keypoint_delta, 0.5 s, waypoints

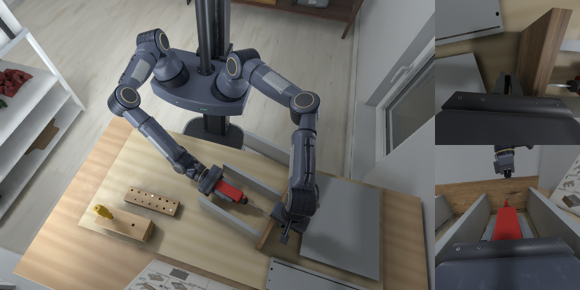R 43 909 322, 84 13 -52, -52 0 -85, 42. L 211 897 201, -2 100 -6, -84 1 54, 11. Base. Camera 988, -1 86 51, 100 2 0

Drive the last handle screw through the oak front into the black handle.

R502498504495500492505500508 L500500498509500498491500510 B500500499
